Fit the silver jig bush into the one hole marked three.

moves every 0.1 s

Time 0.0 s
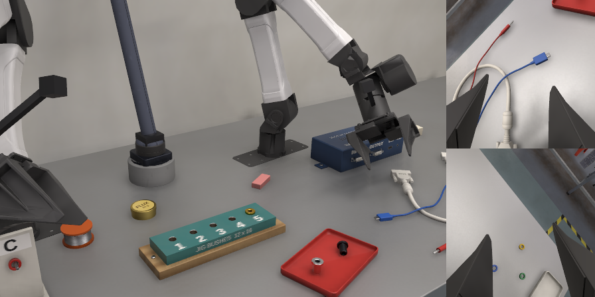C522 R458569364568560458500443418075 L579590457519562424419553524075

hold
L499501500505500498500
L498502499512501495494
L492504493522504490500
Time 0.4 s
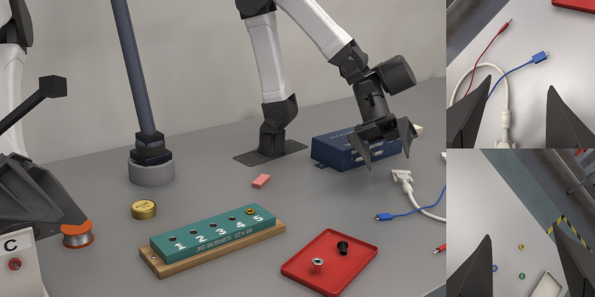C522 R458569364568560458500443418075 L578592457518565426419552526069

L484503484531509486496
L476502473536515481500
L470505467540519479495
L466510466542521478500
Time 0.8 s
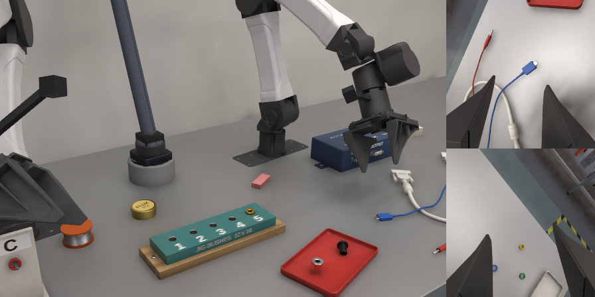C522 R458569364568560458500443418075 L570589445519578440435555551060

L464515468544522478495
L462517471544523478500
L461515473544524477495
L462513473543526477500
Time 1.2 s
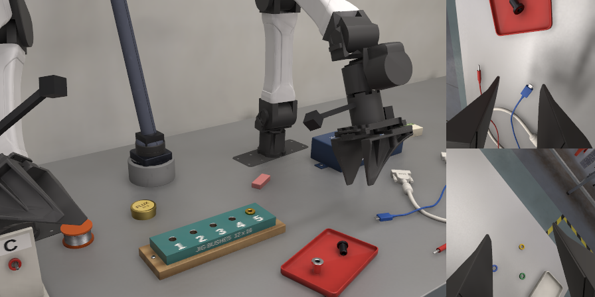C522 R458569364568560458500443418075 L556591430522590463461543581050

L463514473544526477496
L464516474543527477500
L465518473543527477500
L468521472539525478500
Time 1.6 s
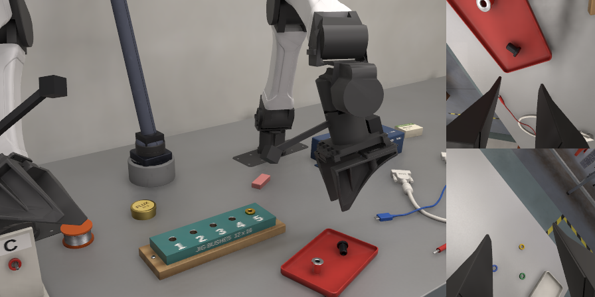C522 R458569364568560458500443418075 L545594417532593482486523596046

L472524469533523481500
L480526473525518485500
L489525480516512490500
L497524490
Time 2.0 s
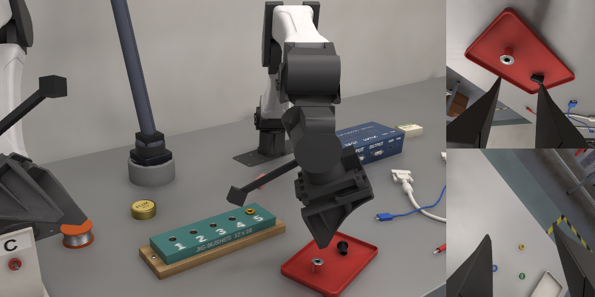C522 R458569364568560458500443418075 L535601402542590494508503600046

L502521498
L504516501
hold
hold
L501505492497500498500
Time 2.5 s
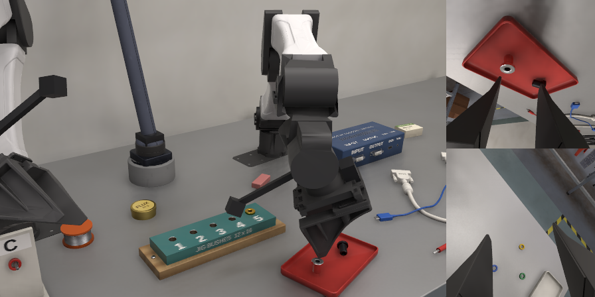C522 R458569364568560458500443418075 L535604402543590496509500600046

L498500484491499499495
L496502479489498499500
L496505480489498499493
L496506485
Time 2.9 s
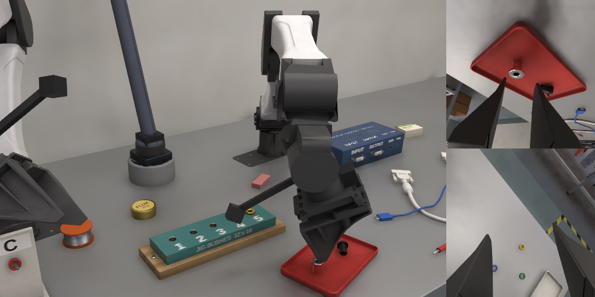C522 R458569364568560458500443418075 L534605398543590491508506599035

L496507491494499499497
L497505496
L498501498497500498500
hold
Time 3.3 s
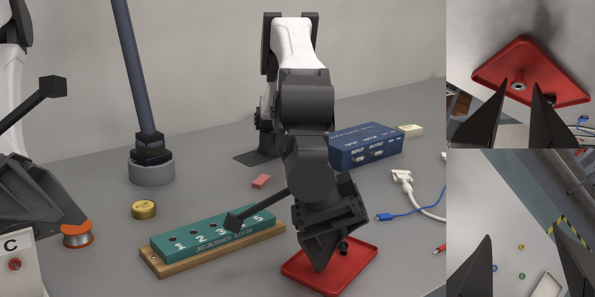C522 R458569364568560458500443418075 L533608398543590491508506599032

hold
L499494497497499498500
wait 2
L500492498498499499500
L500491498
L500490497498500499500
L500489496
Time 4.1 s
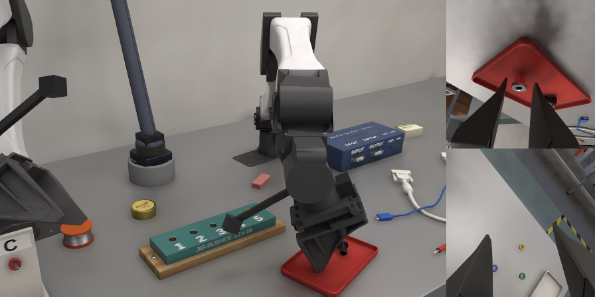C522 R458569364568560458500443418075 L533608398543590490508507599032

hold
hold
hold
hold
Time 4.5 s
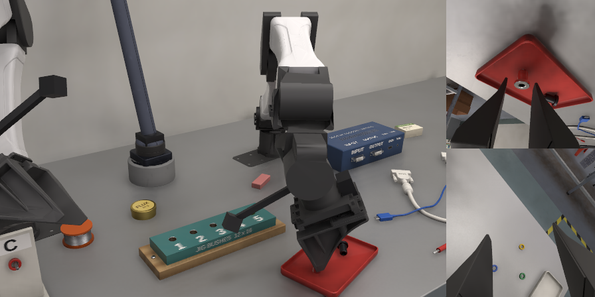C522 R458569364568560458500443418075 L533607397543589490508508599032

L501495498499500499493
L501498498499500500468
hold
L501498498
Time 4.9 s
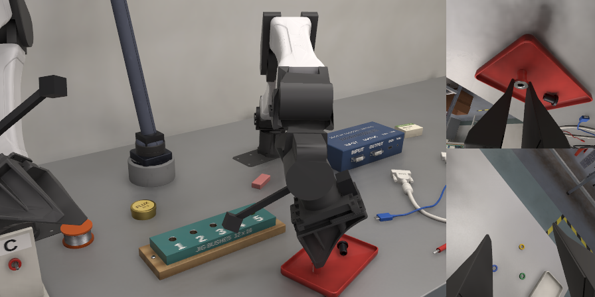C522 R458569364568560458500443418075 L533607397543589490508508599017

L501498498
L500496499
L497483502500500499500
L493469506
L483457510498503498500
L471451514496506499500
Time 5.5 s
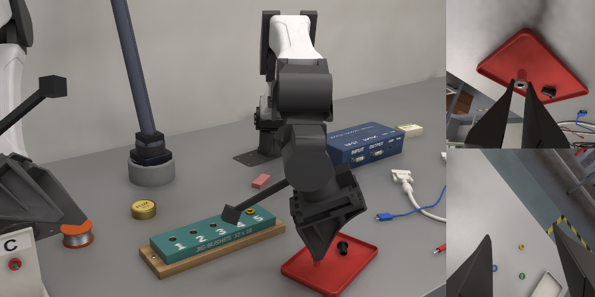C522 R458569364568560458500443418075 L532604398543590490509507599017

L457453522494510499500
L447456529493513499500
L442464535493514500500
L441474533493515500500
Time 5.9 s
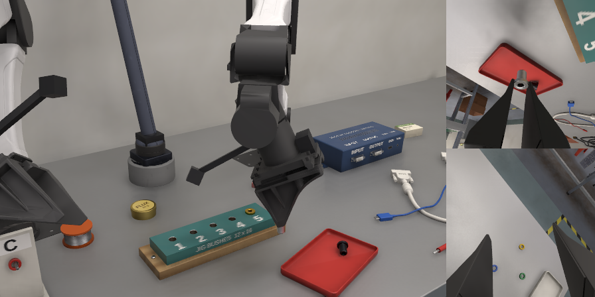C522 R458569364568560458500443418075 L517593407541589482522509597017

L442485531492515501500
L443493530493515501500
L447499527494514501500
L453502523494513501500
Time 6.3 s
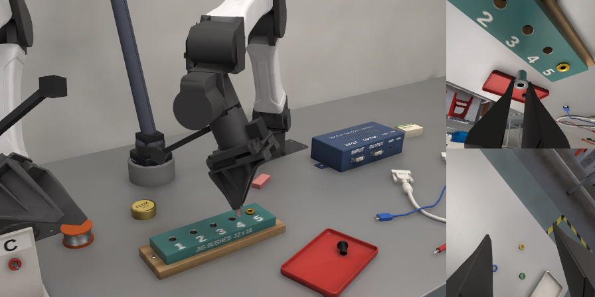C522 R458569364568560458500443418075 L500594418537589475538510592017

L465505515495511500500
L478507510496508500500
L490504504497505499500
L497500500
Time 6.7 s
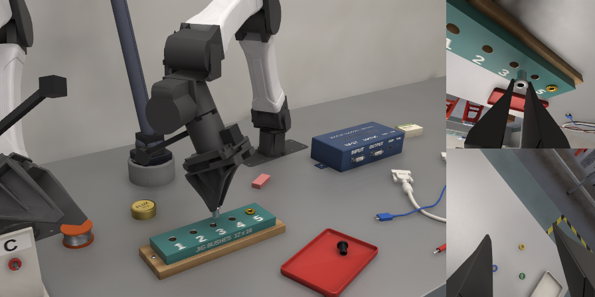C522 R458569364568560458500443418075 L493598422535589473545509589017

L500495498
hold
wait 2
L499500499500502502500
L497506498502503505500
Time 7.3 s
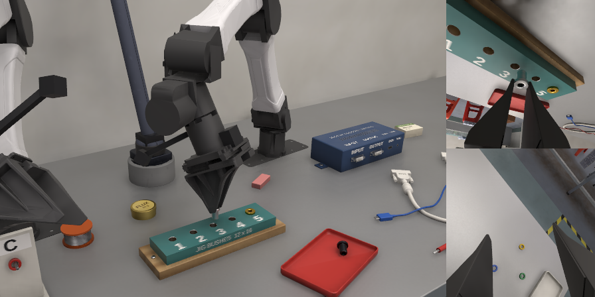C522 R458569364568560458500443418075 L493598422535589472546510588017

L495507497503505507500
L494508496503505508500
L496507494503505508500
L497507494502505507500
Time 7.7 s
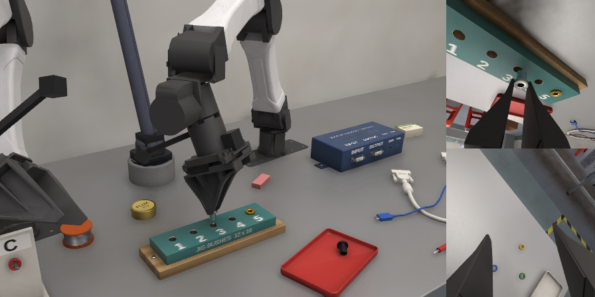C522 R458569364568560458500443418075 L492598421530592473548511587017

L498507495502504506500
L499507496
hold
L500507499
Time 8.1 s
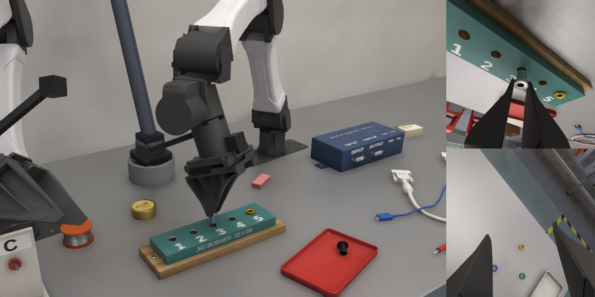C522 R458569364568560458500443418075 L492599420526593472549512586017

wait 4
L505509500501500497500
L508511499501500495500
L508513499
L508515499502500495500
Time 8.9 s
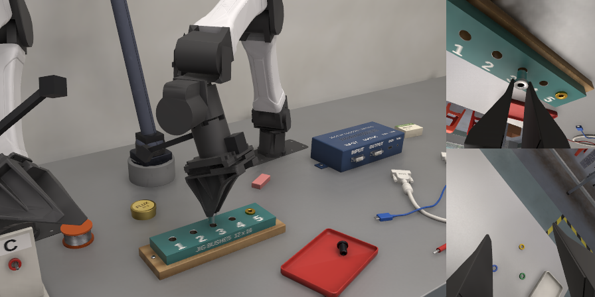C522 R458569364568560458500443418075 L492599419526592472549512586017

L507517500503500495500
L506519500504500496500
L503518501505501498500
L500515500506501500500
